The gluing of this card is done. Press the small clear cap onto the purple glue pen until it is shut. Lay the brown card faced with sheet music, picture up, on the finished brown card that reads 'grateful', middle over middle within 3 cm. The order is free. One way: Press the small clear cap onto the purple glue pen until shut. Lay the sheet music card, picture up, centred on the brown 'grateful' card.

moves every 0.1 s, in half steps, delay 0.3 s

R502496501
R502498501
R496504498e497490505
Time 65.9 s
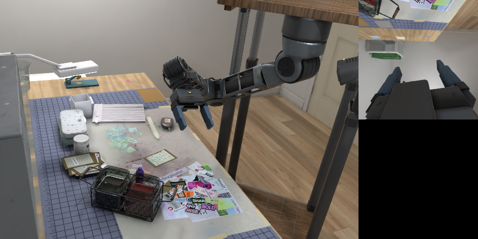C529 R525641498534550421586518548094e552658605

R490514493e493476514
R482526491501500498500e488460525
R473540491504500497500e481448529
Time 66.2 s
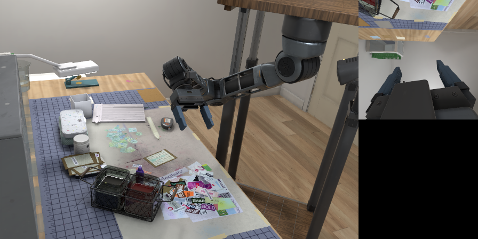C529 R525641498534551421586518548094e552658605

R464554496505502498500e480436532
R456568503508506502500e482428536
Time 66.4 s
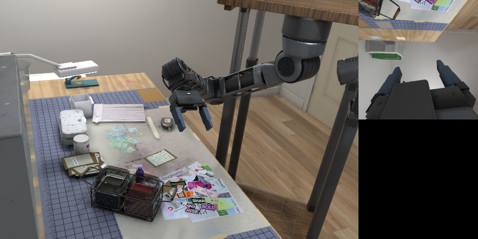C529 R524642497534551421586518548094e552656607

R449578517510510503500e485422535
R445582531511514505500e489422532
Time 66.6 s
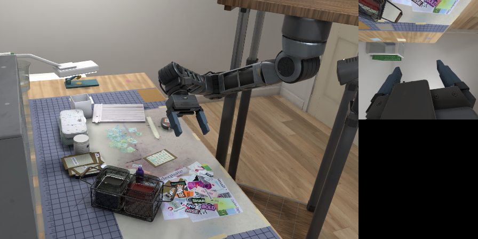C529 R521647496535551421586517549094e550651610

R447580541513514506500e492428530
R453568546513514506500e495438524
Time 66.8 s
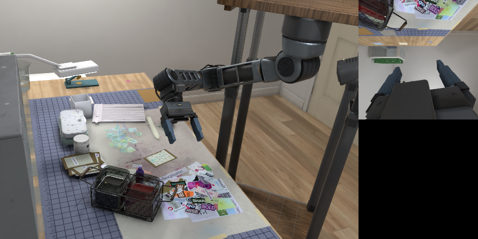C529 R517654496533553422587515547094e548644613

R465550541511510505500e495452515
R477530529506506505500e497468510
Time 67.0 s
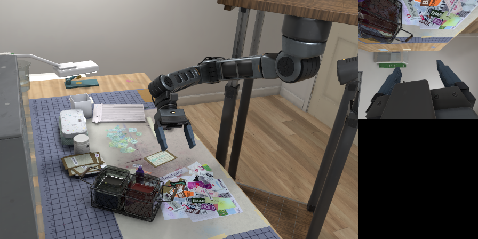C529 R511663499529556423589515544094e546636617

R491512513503504504500e500486504
hold
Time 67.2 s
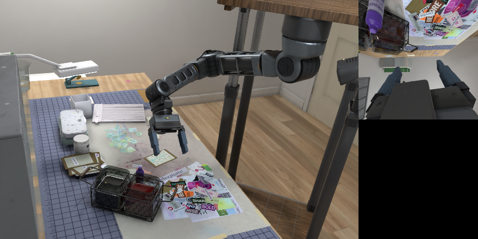C529 R505671503524560424590515540094e546629619

R502496501
hold
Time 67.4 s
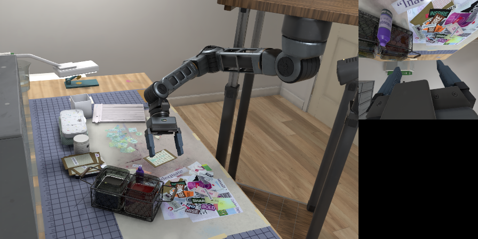C529 R502675507521563425591515539094e546626620

hold
hold
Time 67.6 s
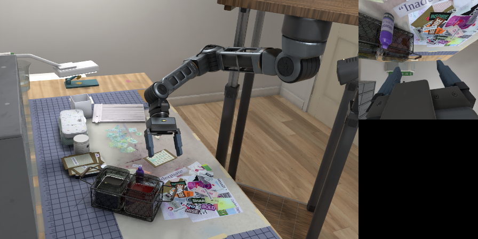C529 R502675507520563425591516538094e546625620

R504494500
R506492501
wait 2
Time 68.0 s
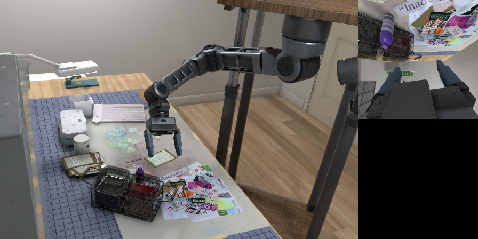C529 R502675507520563425591516538094e546625620

R500496500500500500460
R495496497500500500460
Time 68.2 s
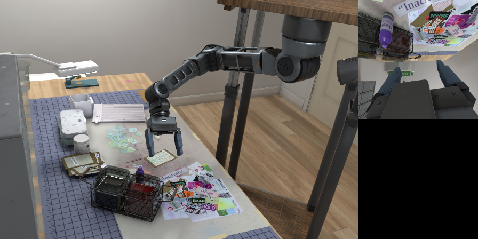C529 R502675507520563425591516538094e546625621

R487498494500500500460
R485498490
R485496490500500500460
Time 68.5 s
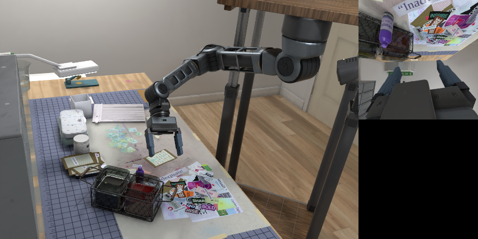C529 R502675507520563425591516538094e546625621

R484498492502500501460
R484500492502500501460
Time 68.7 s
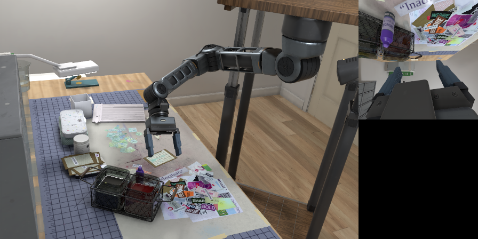C529 R501675506520563425591515538087e545625620

R486504493500500500465
R488508492
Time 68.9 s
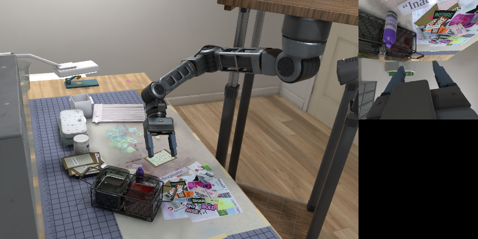C529 R499675505520563425591515538069e543625618

R488522492
R490538493
